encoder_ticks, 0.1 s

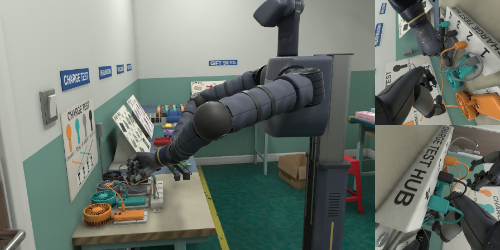R joints 71 23 -115 81 -31 -36 53, 667 -44 45, 88 -16 -45, 21 98 6, 0, tips 18 36 106, 19 54 109, 7 45 62, -10 44 56, -22 42 51. L joints 80 34 -116 103 -8 -52 37, 628 110 116, 80 35 -48, -40 92 0, 17, tips 17 -24 106, 17 -69 108, 7 -44 74, -10 -40 66, -21 -39 59. Torso joints 710. Base. Camera 397 1113 521, 1 -98 -21, -100 -1 -3
2854,2315,735,2966,1698,1640,2648,0,18,36,106,19,54,109,7,45,62,-10,44,56,-22,42,51,2964,2440,730,3223,1954,1457,2465,17,17,-24,106,17,-69,108,7,-44,74,-10,-40,66,-21,-39,59,710,0,0,2048

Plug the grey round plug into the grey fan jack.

2854,2312,734,2959,1710,1653,2649,0,19,47,100,21,44,103,7,45,63,-10,44,56,-22,42,51,2964,2439,730,3222,1955,1458,2465,17,16,-24,106,17,-69,108,6,-44,74,-10,-40,66,-21,-39,59,710,0,0,2048
